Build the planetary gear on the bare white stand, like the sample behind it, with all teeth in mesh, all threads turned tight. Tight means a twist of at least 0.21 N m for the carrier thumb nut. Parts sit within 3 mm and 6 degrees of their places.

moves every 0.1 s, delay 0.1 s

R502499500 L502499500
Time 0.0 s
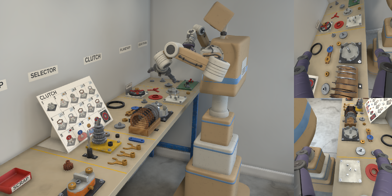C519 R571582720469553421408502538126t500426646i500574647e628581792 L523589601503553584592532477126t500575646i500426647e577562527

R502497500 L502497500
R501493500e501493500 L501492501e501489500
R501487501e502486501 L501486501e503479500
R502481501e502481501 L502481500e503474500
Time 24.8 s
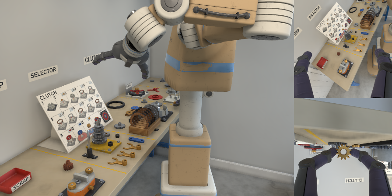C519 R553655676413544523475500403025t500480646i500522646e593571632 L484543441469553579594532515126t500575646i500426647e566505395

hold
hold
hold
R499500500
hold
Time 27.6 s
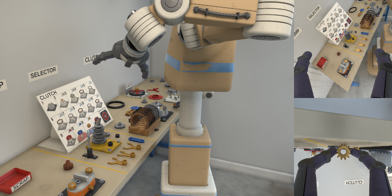C519 R553658676414545523475500403030t500477646i500524647e590573634 L484543441469553579594532515126t500575646i500426647e566505395

Rt500489500i500509500
Rt500492500i500506500
Rt500496500
hold
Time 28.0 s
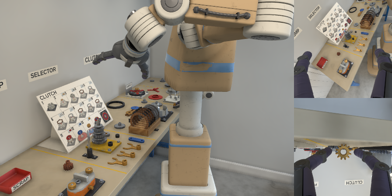C519 R553658676414545523475500403046t500468646i500531647e589573634 L484543441469553579594532515126t500575646i500426647e566505395

R500496500
R499491500499500500500
R500484501
R500478501500500499500
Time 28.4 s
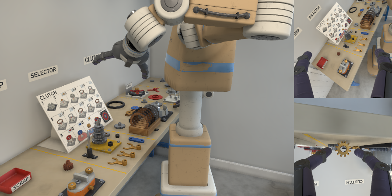C519 R552655676414546522474499403046t500468646i500531647e595570632 L484543441469553579594532515126t500575646i500426647e566505395

R498477500501502492500
R497478499501503483500e537476466
R496482499498506476500
R495488500495510472500
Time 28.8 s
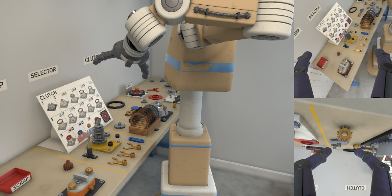C519 R552647676427564526470505405046t500468646i500531647e609560620 L485543441469553579594532515126t500575646i500426647e566505395

R493492501491516474500e506496485
R493495501487521477500e494512490
R495498501485525481500e487518500
R496499501486527485500
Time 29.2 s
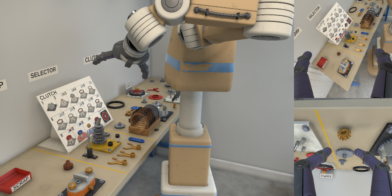C519 R551645676461588529445503416046t500468646i500531647e609562615 L484543441469553579594532515126t500575646i500426647e566505395

R495499502487530488500
R495500502488532490500
R495500502489532491500
R496500502491532491500e473510535
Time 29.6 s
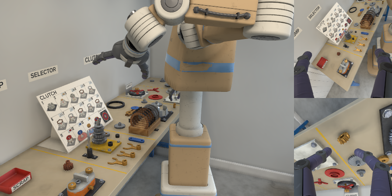C519 R551645676488596524414502449046t500468646i500531647e601567625 L484543441469553579594532515126t500575646i500426647e566505395

R496500501492533492500e473503541
R496501501493535492500e471495547
R496500502495536492500e469488550
R497500502497535492500e470478552
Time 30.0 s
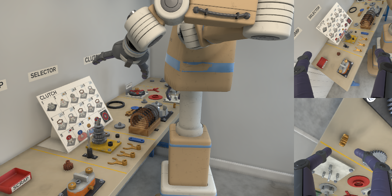C519 R550645676509598517401509496046t500468646i500531647e590566643 L484542441469553579594532515126t500575646i500426647e566505395

R498501501498534493500e469472550
R499500501499535493500e465472545
R499500501501535492500e463478535
R498500501502535492500e461482527
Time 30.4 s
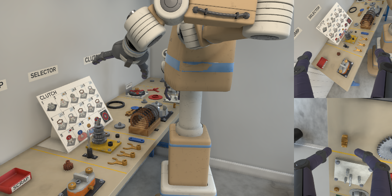C519 R549646676526596508412519544046t500468646i500531647e576556661 L484543441469553579594532515126t500575646i500426647e566505395

R498499501504536492500e462485521
R499499501505534492500e465490514
R499500501506534492500e466494510
R499501501507534491500e466496507
